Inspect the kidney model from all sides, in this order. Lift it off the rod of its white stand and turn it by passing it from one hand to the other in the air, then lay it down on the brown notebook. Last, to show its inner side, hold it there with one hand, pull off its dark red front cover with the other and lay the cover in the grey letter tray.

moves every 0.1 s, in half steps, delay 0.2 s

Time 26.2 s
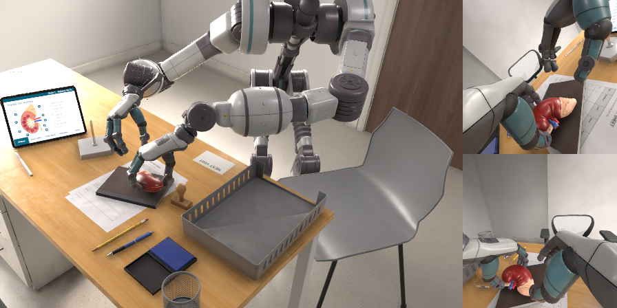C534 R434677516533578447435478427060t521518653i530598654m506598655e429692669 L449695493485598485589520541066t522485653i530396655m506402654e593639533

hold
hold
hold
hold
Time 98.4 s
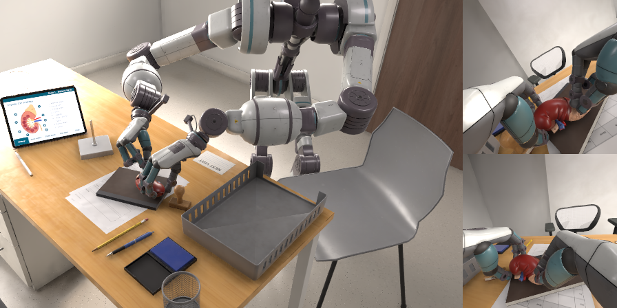C534 R442692507540573444433482428000t518546654i527558653m509554588e415672669 L454695487472595483569532565048t517480653i530402655m506420654e601650534

Lt503508500i500490500m500484500
Lt503509500i500489500m500483500
L500500498t503508500i500492500m500483500
L500492502t502507500i500496500
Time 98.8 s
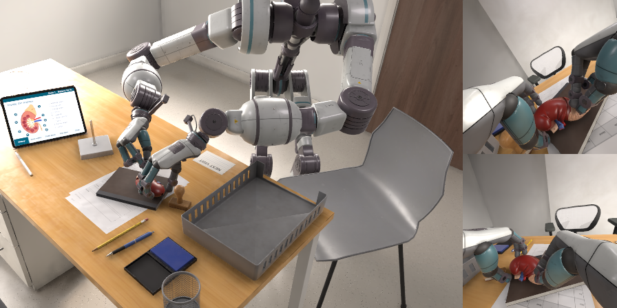C534 R442692507540573444433482428000t518546654i527558653m509554588e415672669 L454695488472595484569532565069t519488653i530393655m506405654e601650534

L501482506498502498500i499500500
L496480514497506496500t501500500i500502500
L492482517495510493500t500498500i500503500
L483490522493514491500t500496500i500503500e489468495
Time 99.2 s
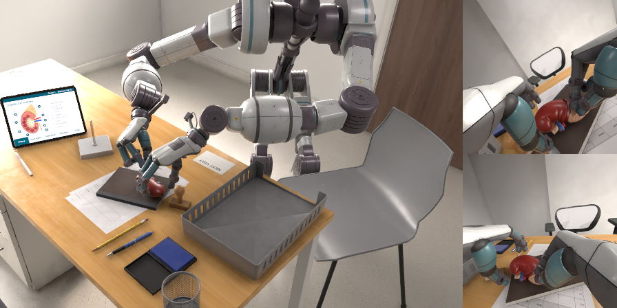C534 R442692507540573444433482428000t518546654i527558653m509554588e415672669 L454692489473595483571532563082t521494653i529390655m506394654e602648533

L479494524491516491500t500497500i500503500
L479500522491516491500
L484502516493512493500
L491502509497506496500
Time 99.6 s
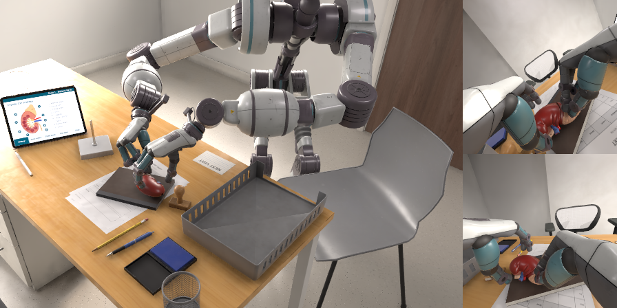C534 R442692507540573444433482428000t518546654i527558653m509554588e415672669 L451690494477595480579531553077t522491653i530393655m506394654e599643532

hold
hold
hold
L499504496500504500500t500497500i500503500m500503500
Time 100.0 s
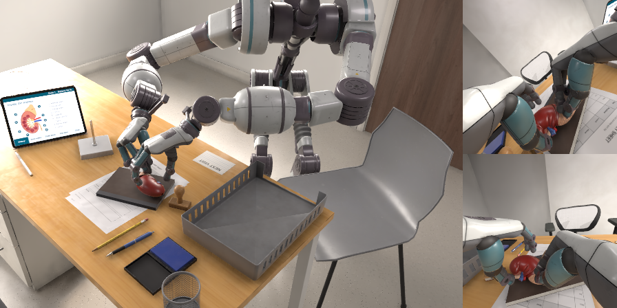C534 R442692507540573444433482428000t518546654i527558653m509554588e415672669 L450690495478595479581530551076t522491653i530393655m506394654e598642532

L497504496498508498500t500493500i500507500m500505500
L497506496498510498500t500495500i500505500m500505500
L497506496498508498500t500496500i500505500m500505500
L499506496498508498500t500496500i500505500m500505500
L499506496498508498500
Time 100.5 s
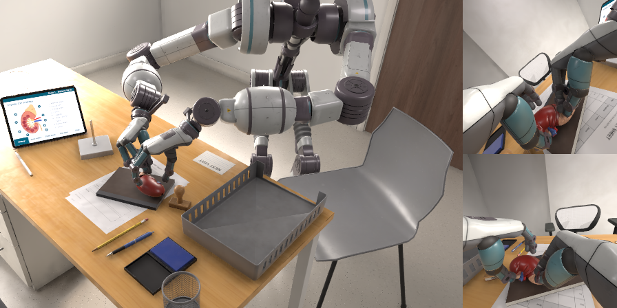C534 R442692507540573444433482428000t518546654i527558653m509554588e415672669 L449691495478595479584530546066t522485653i530399655m506399654e597640532

L499506496498510498500t499500500i500501500m500501500
L497506496498508498500t500496500i500503500m500502500
Lt499500500i500501500m500501500
L498502498500502500500t500499500
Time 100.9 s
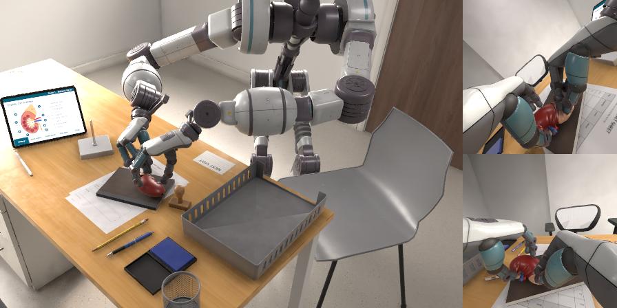C534 R442692507540573444433482428000t518546654i527558653m509554588e415672669 L449692494478595478587529540060t522483653i530403655m506403654e597639532

Lt500499500i500499500
Lt500497500i500504500m500503500
Lt500495500i500505500m500505500
Lt500495500i500505500m500505500
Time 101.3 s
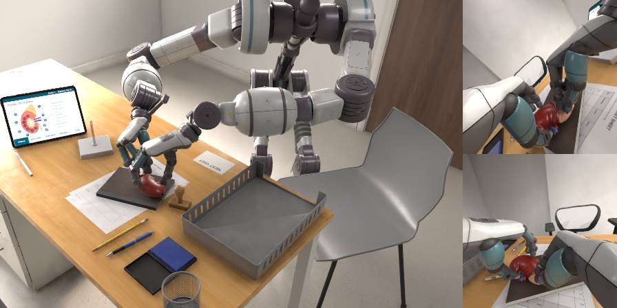C534 R442692507540573444433482428000t518546654i527558653m509554588e415672669 L449692494478595478587529539056t521480653i530404655m506404654e597639532

Lt500496500i500502500m500505500
Lt500496500i501500500m500505500
Lt500496500m500505500
Lt500496500m499500500
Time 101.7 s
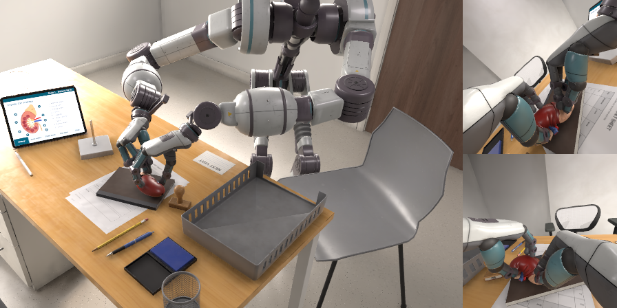C534 R442692507540573444433482428000t518546654i527558653m509554588e415672669 L449692494478595478587529539046t522475653i530407655m506410655e597639532

Lt500498499i500503499m500501499
Lt500496499i499505499m500502499
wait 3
L497502496502496500500m500503500
L495502493502492502500
L495502489504488502500e494502503
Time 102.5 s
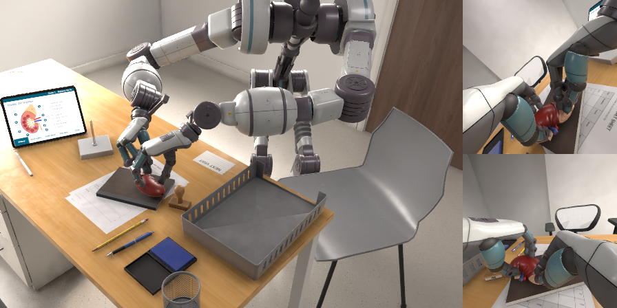C534 R442692507540573444433482428000t518546654i527558653m509554588e415672669 L449692494478595479587529540043t522473653i530410654m506411654e597639532

L498502488504488502500
L500502488502490502500
L504502488500494502500
L508504487500496502500
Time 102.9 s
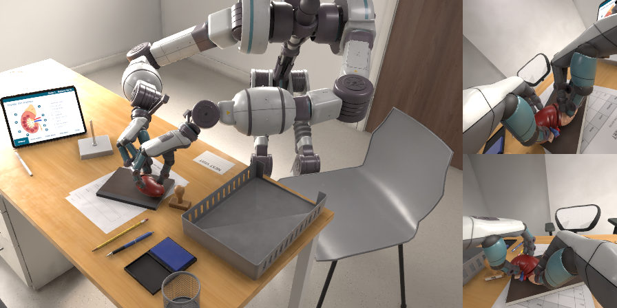C534 R442692507540573444433482428000t518546654i527558653m509554588e416672669 L449691492478595479583529547041t522473653i529412654m506412655e596640533

L510504487502496500500
L509504489
L508504487500498500500
hold
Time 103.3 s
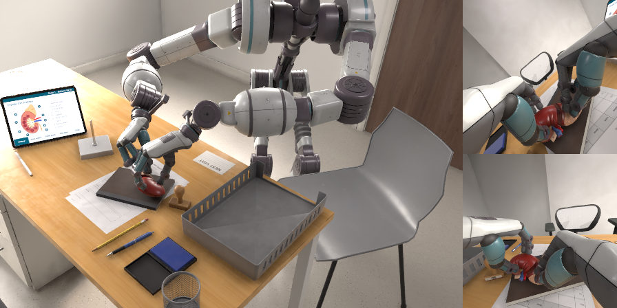C534 R442692507540573444433482428000t518546654i527558653m509554588e416672669 L450691490478595479581530550041t524473653i529411654m505411655e597640532

hold
hold
L502508496502492502500
L506508497503486504500
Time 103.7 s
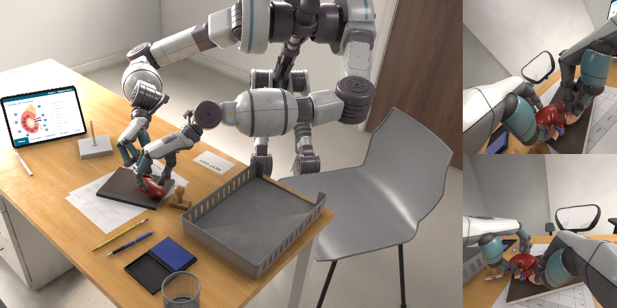C534 R442692507540573444433482428000t518546654i527558653m509554588e416672669 L451691490478595479581530550041t524472653i529410654m505411655e598640532

L506508499503482504500
L506508497503482504500m500502499
L504508499502488502500t498504501i500497501m500496500
Lt498515501i500486501m500486500
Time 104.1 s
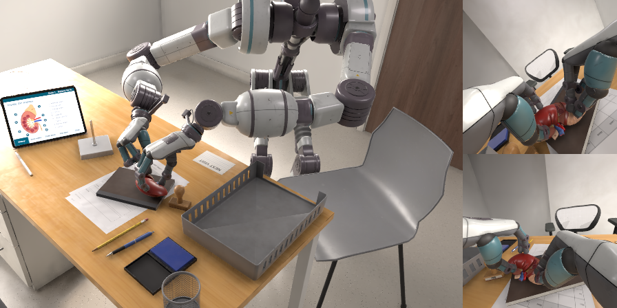C534 R442692507540573444433482428000t518546654i527558653m509554588e416672669 L452691490477595479574531560041t523472653i529410654m505411655e598645533

Lt499522500i500480500
Lt500519499i500482499m500482499
Lt500511499i500490499
Li500497500
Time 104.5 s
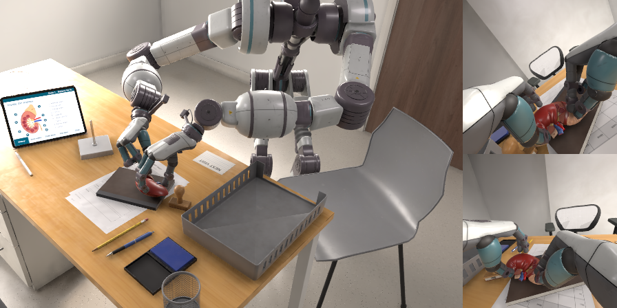C534 R442692507540573444433482428000t518546654i527558653m509554588e416672669 L452691489477595478572532562076t521491653i530392655m505396655e598646533

hold
hold
hold
hold
hold
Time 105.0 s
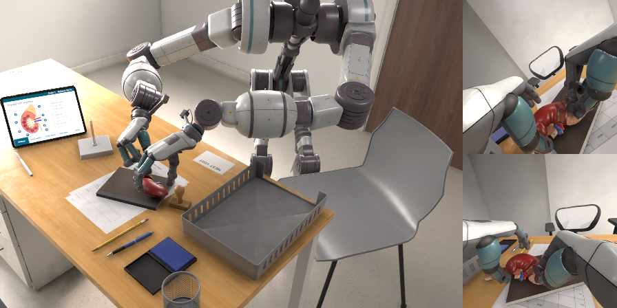C534 R442692507540573444433482428000t518546654i527558653m509554588e416672669 L452691490477595478572532561086t521495653i530389655m505388654e598646533

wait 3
L498502500500504500500
L500502500498508498500
L502502498499510496500e505482495
L502502498499512496500
L500502498498512498500
L500502500498512498500
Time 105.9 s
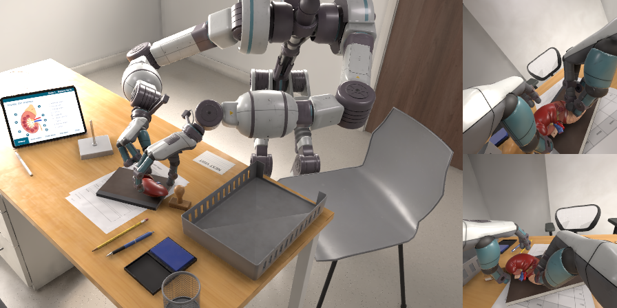C534 R442692507540573444433482428000t518546654i527558653m509554588e416672669 L453691490478595478576531557086t521495653i530389655m505388654e599643532

L502502500499512496500
L502502498499510496500
L500502498498506498500
hold
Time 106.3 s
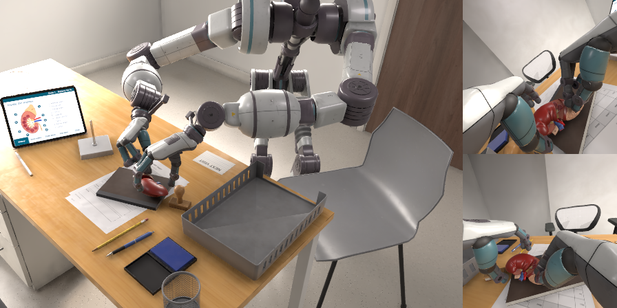C534 R442692507540573444433482428000t518546654i527558653m509554588e416672669 L453691490478595479582530550086t521495653i530389655m505388654e600641532

hold
L499508496498500500500t500499500i500501500m500501500
L497514494496498499500
L497518494494498499500
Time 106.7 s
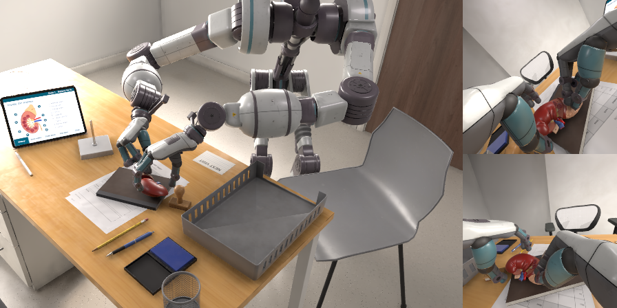C534 R442692507540573444433482428000t518546654i527558653m509554588e416672669 L453692490478595478583530548086t521495653i530389655m505388654e600641532

L497516494494498501500t500496501i500501500m500502501
L497514492i500504500m500505500
L497512494496498499500t500495500i500502500m500501500
L497508496t500499500m500501500
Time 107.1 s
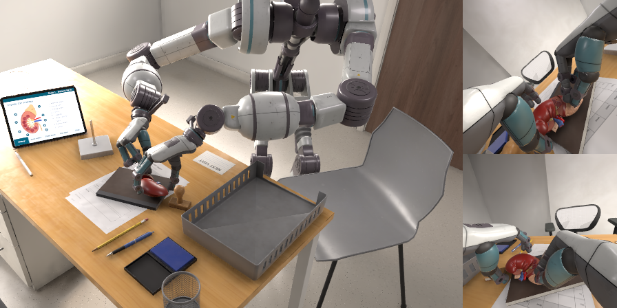C534 R442692507540573444433482428000t518546654i527558653m509554588e416672669 L453694489478594474582532548082t521493653i530390655m505390655e600643532

Lt500502500
Lt500498500i500503500m500503500
L500502498t501494500i500506500m501504500
Lt501490500i500507500m501505500
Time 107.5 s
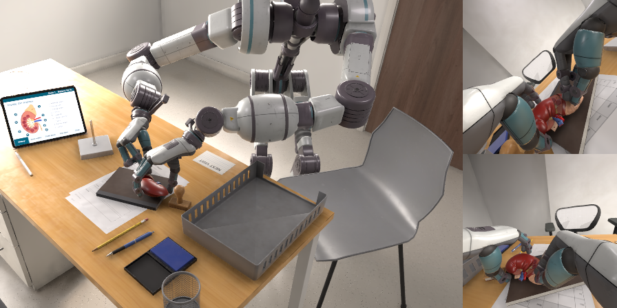C534 R442692507540573444433482428000t518546654i527558653m509554588e416672669 L452695488479594473582532548078t521491653i529392655m505392655e599644533

Lt501490500i500507500m500505500
Lt500490500i500507500m500505500
Lt500491499i500508499m500504499
Lt501491499m500504499
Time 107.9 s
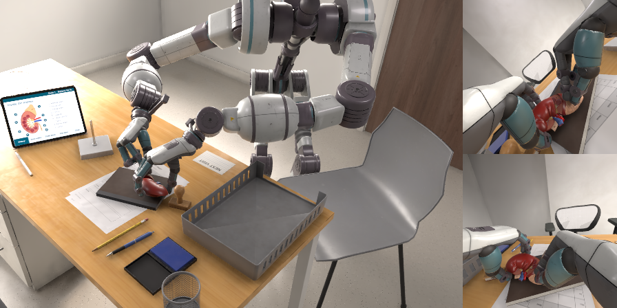C534 R442692507540573444433482428000t518546654i527558653m509554588e416672669 L453695488479594473582532548067t521485654i530397655m506398655e599644533

Lt501491499i500509499
Lt502490499i500509500m500503500
hold
Lt502490499
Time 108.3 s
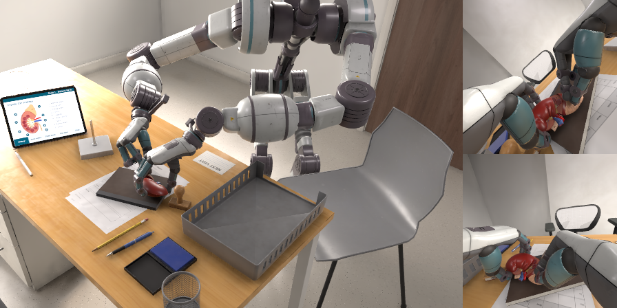C534 R442692507540573444433482428000t518546654i527558653m509554588e416672669 L453695488479594473582532548063t521484653i530398654m506403654e599644533

L500498500e502488496
L502492502e504488497
L502488502
L502486502
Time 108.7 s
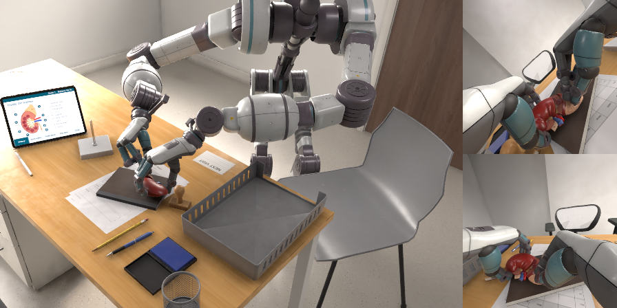C534 R442692507540573444433482428000t518546654i527558653m509554588e415672669 L453694488479594473582532548063t521484653i530398655m506403654e599642532

L503484504
L503482504
L503482504
L502486502
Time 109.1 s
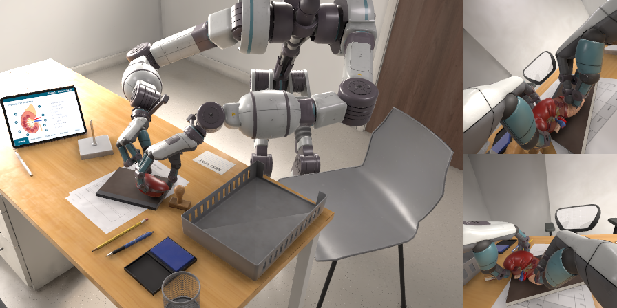C534 R442692507540573444433482428000t518546654i527558653m509554588e416672669 L454690489479594473582532548063t521484653i530398655m506403654e601641532

L500492502
hold
hold
hold
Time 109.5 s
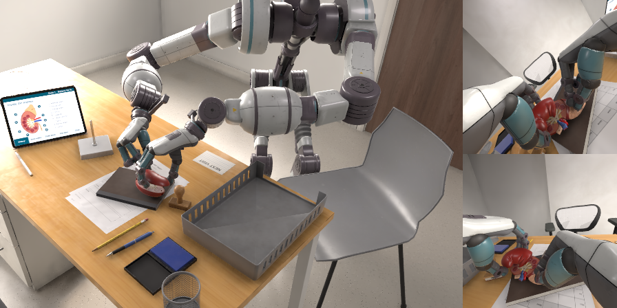C534 R442692507540573444433482428000t518546654i527558653m509554588e416672669 L454689490479594473582532548063t521483653i530398655m506403654e601640531

R498504500t504510498i499500500m500500501 L502486498500500498500
R498496500t504502499i498512503m500500503 L506468499501498494500e499466494
R498494500t504492499i497519502m500500505 L510446497499496492500e499446492
R500494500t504488500i498517501 L517434496498496488500e499438492
R500482498502500500500t502489500i498518500 L535430490498494486500e509432491
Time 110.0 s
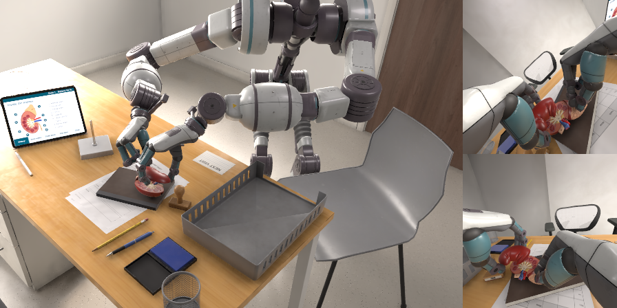C534 R442691507540573445433482428000t520545654i525565655m509554590e415671669 L455683489482594472582530549062t521483653i530398655m506403654e601634530

R497468496504502502500 L555436483498492484500
R489456493511502507500i499506500 L574456473498492484500t503490500i499510500
R483456488519504512500i499501500 L585480468500492484500e547462492
R478470483526504517500 L589496467500494484500e555470493
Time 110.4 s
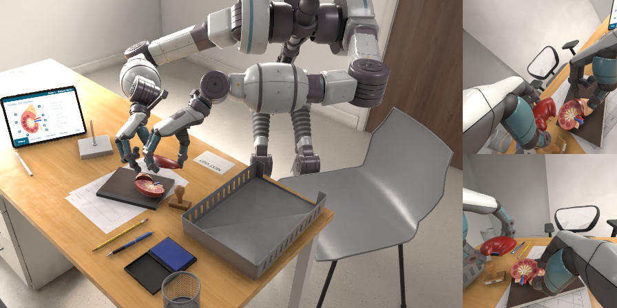C534 R441686507538576447432483428013t522535653i523582655m509554593e412667666 L466670486494595470582522552062t521483653i530398655m506403654e606622529

R474486481530504520500 L591502465500494484500e557474493
R472496480531504522500e460416430 L593504466498494486500e559480495
R473496478529506522500e467412427 L591502465498494486500e557480497
R473498478529506522500 L591500465500494486500e553482499
